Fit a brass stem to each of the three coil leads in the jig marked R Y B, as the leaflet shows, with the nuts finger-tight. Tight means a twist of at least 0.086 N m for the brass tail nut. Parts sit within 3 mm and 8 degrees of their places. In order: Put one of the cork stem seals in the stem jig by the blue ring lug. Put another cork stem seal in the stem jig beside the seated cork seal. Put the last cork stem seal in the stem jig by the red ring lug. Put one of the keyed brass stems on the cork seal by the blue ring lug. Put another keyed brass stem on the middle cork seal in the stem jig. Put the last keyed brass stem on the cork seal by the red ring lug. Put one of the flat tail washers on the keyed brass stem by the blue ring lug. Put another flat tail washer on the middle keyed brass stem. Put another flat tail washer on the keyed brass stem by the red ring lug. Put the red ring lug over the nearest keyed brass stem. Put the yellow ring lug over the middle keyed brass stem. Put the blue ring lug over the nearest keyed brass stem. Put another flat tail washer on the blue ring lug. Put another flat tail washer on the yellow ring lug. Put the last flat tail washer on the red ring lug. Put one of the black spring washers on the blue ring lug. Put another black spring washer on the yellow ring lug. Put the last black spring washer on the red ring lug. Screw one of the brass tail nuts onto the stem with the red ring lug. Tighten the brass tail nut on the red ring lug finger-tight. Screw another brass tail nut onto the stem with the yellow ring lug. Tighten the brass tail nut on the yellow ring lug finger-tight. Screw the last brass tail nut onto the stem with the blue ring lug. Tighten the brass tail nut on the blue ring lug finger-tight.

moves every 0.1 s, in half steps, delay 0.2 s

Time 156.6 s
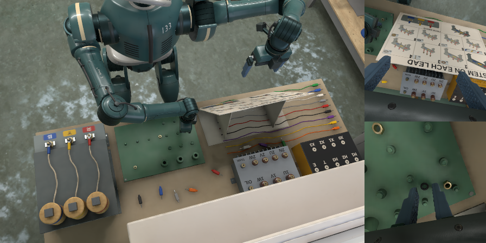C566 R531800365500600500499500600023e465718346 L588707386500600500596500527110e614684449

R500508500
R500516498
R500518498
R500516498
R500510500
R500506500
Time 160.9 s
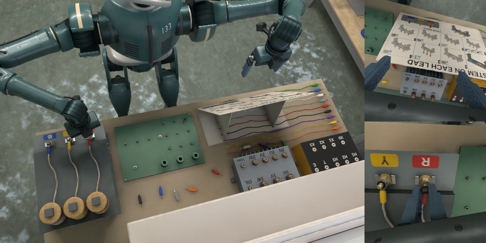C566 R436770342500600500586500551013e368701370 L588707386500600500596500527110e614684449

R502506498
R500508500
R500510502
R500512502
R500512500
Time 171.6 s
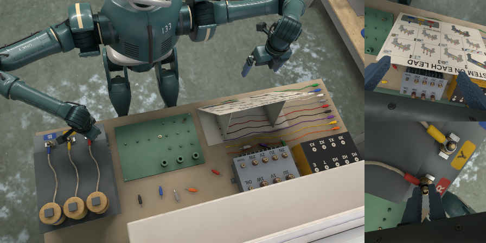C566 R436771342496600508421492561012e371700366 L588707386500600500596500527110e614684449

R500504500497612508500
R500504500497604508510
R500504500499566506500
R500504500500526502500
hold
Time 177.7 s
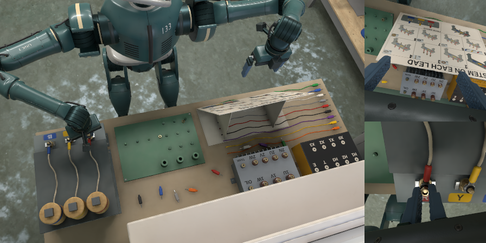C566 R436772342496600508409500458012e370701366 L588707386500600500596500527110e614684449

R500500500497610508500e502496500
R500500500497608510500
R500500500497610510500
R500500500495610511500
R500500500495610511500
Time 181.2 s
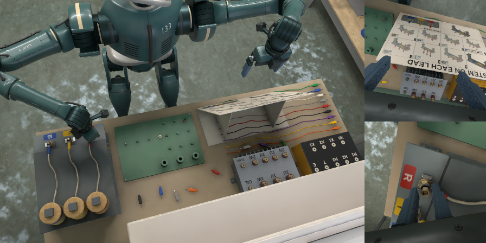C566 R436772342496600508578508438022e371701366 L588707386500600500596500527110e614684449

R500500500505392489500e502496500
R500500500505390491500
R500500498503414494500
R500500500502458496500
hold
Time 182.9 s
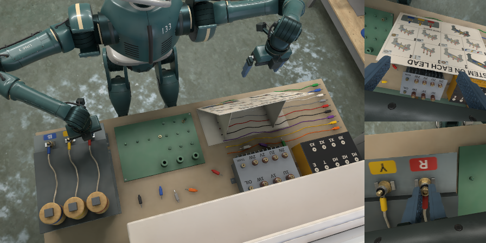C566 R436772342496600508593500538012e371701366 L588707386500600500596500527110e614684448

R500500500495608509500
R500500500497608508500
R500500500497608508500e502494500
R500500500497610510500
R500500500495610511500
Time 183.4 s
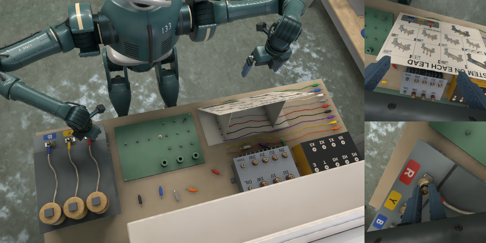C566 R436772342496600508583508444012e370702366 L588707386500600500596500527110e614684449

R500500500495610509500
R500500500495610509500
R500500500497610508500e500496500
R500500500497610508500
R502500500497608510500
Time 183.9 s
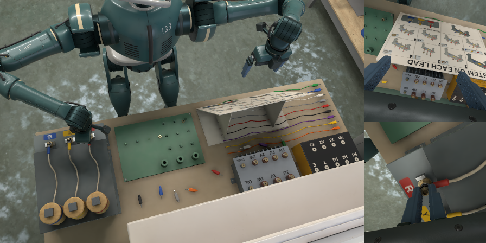C566 R436772342496600508496508400012e370701366 L588707386500600500596500527110e614684448

R500500500497608510500
R500500500495608509500e500494502
R500500500495610509500
R500500500497610510500
R500500500497610510500
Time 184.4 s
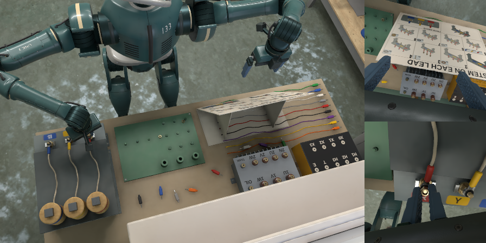C566 R436772342496600508414501449012e371700366 L588707386500600500596500527110e614684449

R500500500495608511500
R500500500495608509500e502494500
R500500500497608508500
R500500500497610510500
R500500500497610510500
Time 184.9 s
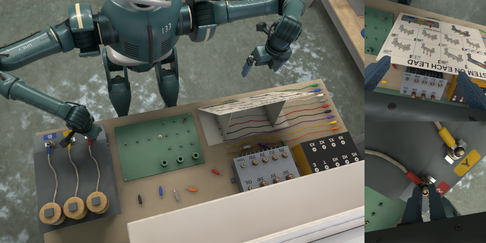C566 R436772342496600508411493546012e371700366 L588707386500600500596500527110e614684448

R500500500495608509500
R500500500495610509500e502498500
R500500500497602508510
R500500500499564506500
R500500500500524502500
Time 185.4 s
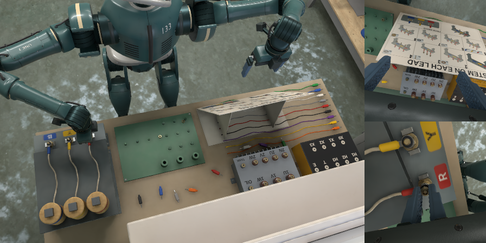C566 R436772342496600508491492599012e371700366 L588707386500600500596500527110e614684449

hold
R500500500500492500500
R500500500502456496500
R500500500503416492500e498496502
R500500500505396491500
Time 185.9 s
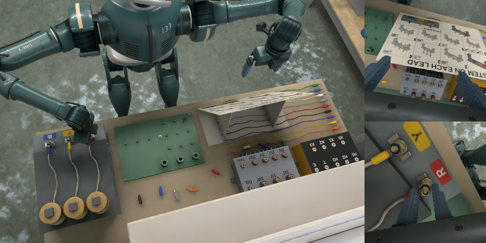C566 R436772342496600508505492600022e371700366 L588707386500600500596500527110e614684449

R500500500503390492500
R500500500503390492500
R500500500505390489500e500500500
R500500500505390489500
R500500500503390490500
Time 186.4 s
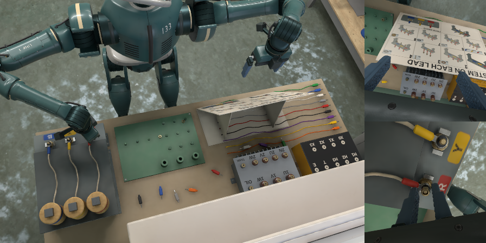C566 R436772342496600508421492561022e371701366 L588707386500600500596500527110e614684449

R500500500503390492500e500496500
R500500500503392492500
R500500500505390491500
R500500502505390491500
R500500500505392489500
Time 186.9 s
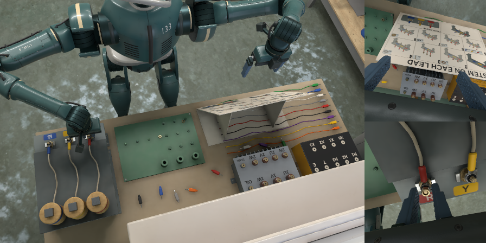C566 R436772342496600508410500456022e371700366 L588707386500600500596500527110e614684448

R500500500505392489500e496498502
R500500500503392490500
R500500500503390490500
R500500500505390491500
R500500498505392491500e502496498
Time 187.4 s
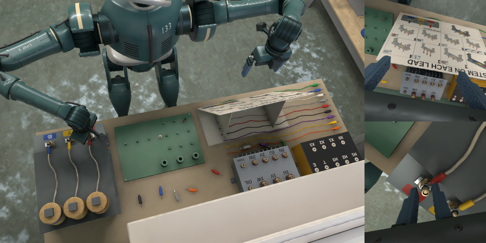C566 R436772342496600508479507403022e371701366 L588707386500600500596500527110e614684449

R500500500503392490500
R500500500503392490500
R500500500505390491500
R500500500505390491500e502496498
R500500500505392491500
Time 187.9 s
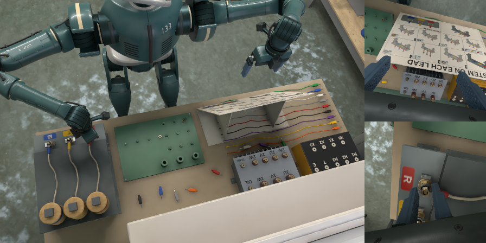C566 R436772342496600508571508430022e370701366 L588707386500600500596500527110e614684449

R500500500503390490500
R500500500503390490500
R500500500503400492500e502494500
R500500500504436496500
R500500500502476498500
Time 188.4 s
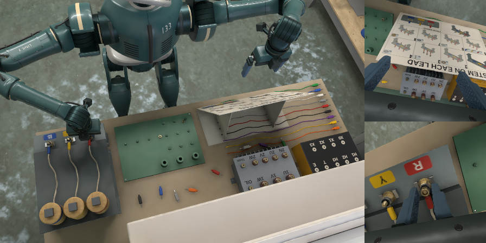C566 R436772342496600508597502522022e370702366 L588707386500600500596500527110e614684449

R500500500500496500500
R500500500500500500486
hold
hold
hold
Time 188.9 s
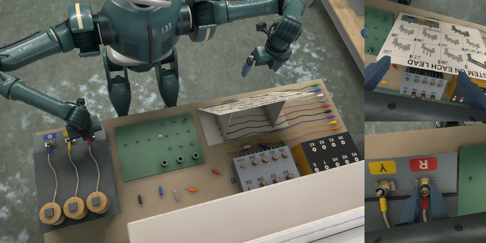C566 R436772342496600508591500541014e371701366 L588707386500600500596500527110e614684449

hold
R500500500500500500495
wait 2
R500500500498544504500
R500500500497590508500
R500500500495608509500
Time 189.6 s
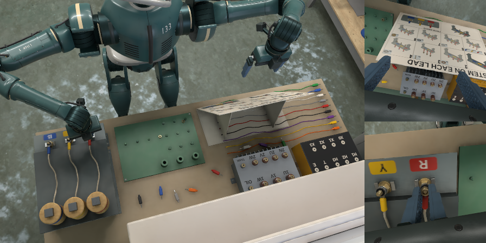C566 R436772342496600508593501538013e371701366 L588707386500600500596500527110e614684448

R500500500495608509500
R500500500497608508500e500498500
R500500500497610508500
R500500500495610511500
R500500500495610511500e504496498
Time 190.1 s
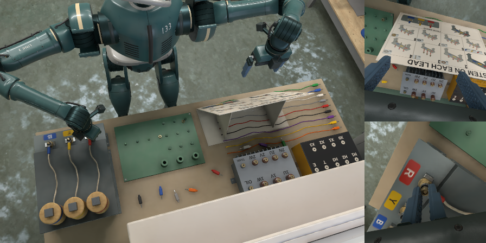C566 R436772342496600508583508444012e371701366 L588707386500600500596500527110e614684449

R500500500497610508500
R500500500497608508500
R500500500497610508500
R500500500495610511500e504494498
R500500500495608511500
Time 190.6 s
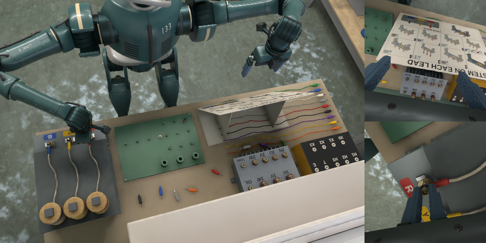C566 R436772342496600508496508400012e371701366 L588707386500600500596500527110e614684449

R500500500497608510500
R500500500497610508500
R500500500495610509500e502496500
R500500500495610511500
R500500500497610510500
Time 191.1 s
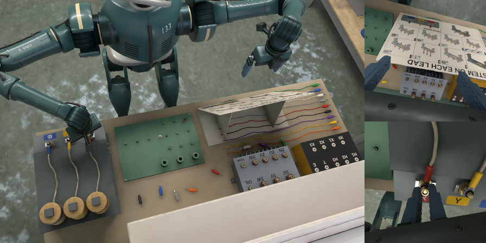C566 R436772342496600508414501450012e371701366 L588707386500600500596500527110e614684448

R500500500497608508500
R500500500495610509500
R500500500495610511500e504492498
R500500500497610510500
R500500500497608508500
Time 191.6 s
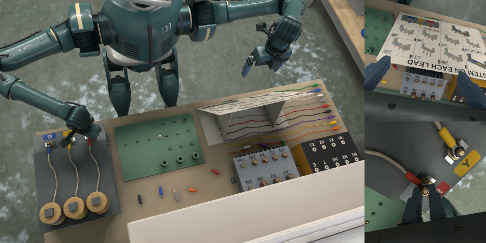C566 R436772342496600508411493546012e370701366 L588707386500600500596500527110e614684449

R500500500497610508500
R500500500497610510500
R500500500497602510510e502492498
R500500500497564506500
R500500500498524502500
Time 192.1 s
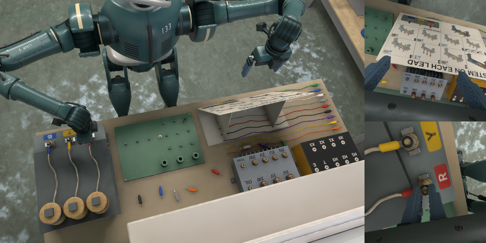C566 R436772342496600508491491599012e371701366 L588707386500600500596500527110e614684448

R500500500500504500500
R500500500502494498500
R500500500504456496500
R500500500503414494500
R500500500503394492500
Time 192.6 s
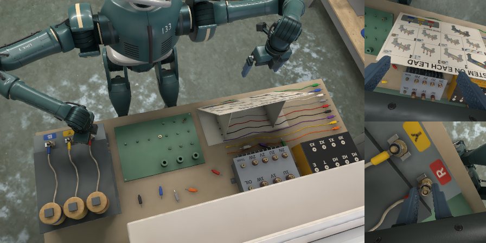C566 R436772342496600508505492600022e371700366 L588707386500600500596500527110e614684448

R500500502503392490500e498498502
R500500500505392489500
R500500500503390492500
R500502500503390492500
R500500500505390491500
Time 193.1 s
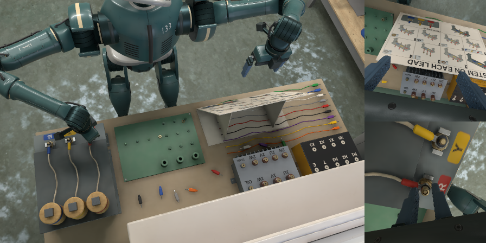C566 R436772342496600508421492561022e371700366 L588707386500600500596500527110e614684449

R500500500505390489500e502494500
R500500500505390489500
R500498500503392490500
R500500500503390490500
R500500500503390492500
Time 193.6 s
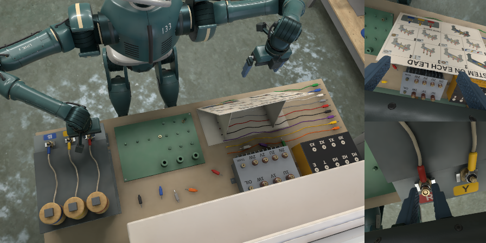C566 R436772342496600508406499466022e371700366 L588707386500600500596500527110e614684449

R500500500505390491500e502498498
R500500500505392491500
R500500500503392490500
R500500500505390489500
R500500500505390489500e502494500
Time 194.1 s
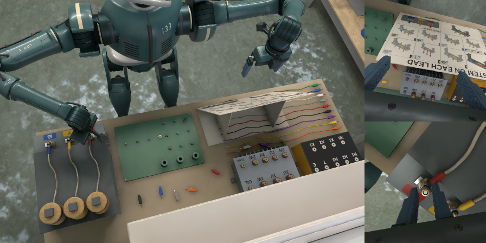C566 R436772342496600508478507403022e371701366 L588707386500600500596500527110e614684449

R500500500503392492500
R500500500503390492500
R500500500505390491500
R500500498505390489500
R500500500505392489500e500498500
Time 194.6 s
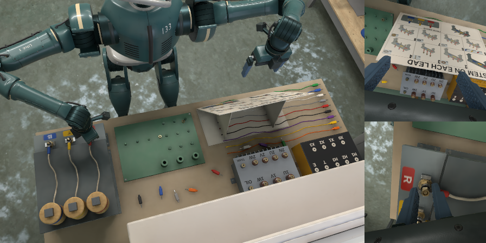C566 R436772342496600508578508438022e371701366 L588707386500600500596500527110e614684448

R500500500503392492500
R500500500503392492500
R500502500505398491500
R500500500503436494500
R500500500502476498500
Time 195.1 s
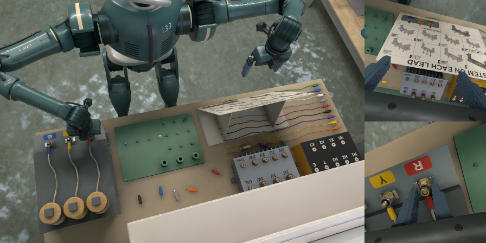C566 R436772342496600508597502522022e371701366 L588707386500600500596500527110e614684449

R500500500500496500500
R500500500500500500486
hold
hold
hold
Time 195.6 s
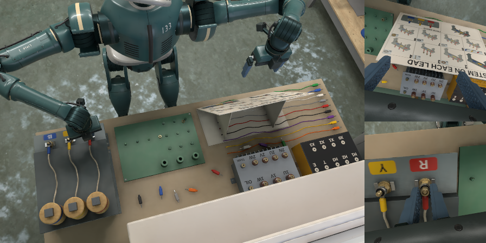C566 R436772342496600508591500541014e371702366 L588707386500600500596500527110e614684449

hold
R500500500500500500495
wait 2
R500500500498544504500e500494500
R500500500497590508500
R500500500495608509500
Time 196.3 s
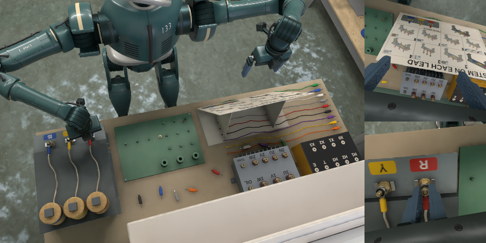C566 R436772342496600508593500538012e370702366 L588707386500600500596500527110e614684449

R500500500495608509500e498496502
R500500500495608509500
R500500500497608510500
R500500500497610510500
R500500500497610508500e502496500
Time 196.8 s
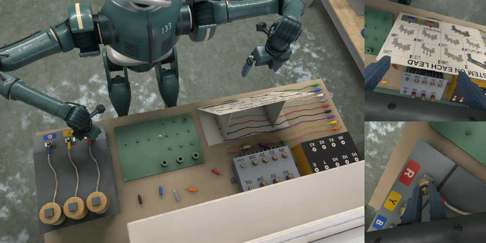C566 R436772342496600508583508444012e371701366 L588707386500600500596500527110e614684449

R500500500495610509500
R500500500495608511500
R500500500497608510500
R500500500497610508500
R500500500495610509500e498494502
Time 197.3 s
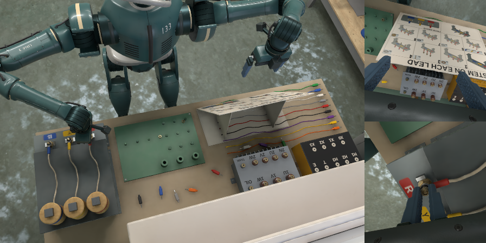C566 R436772342496600508497508400012e371701366 L588707386500600500596500527110e614684449

R500500500495610511500
R502500500497608510500
R502500500497610508500
R500500500495608509500
R500500500495608509500e502494500
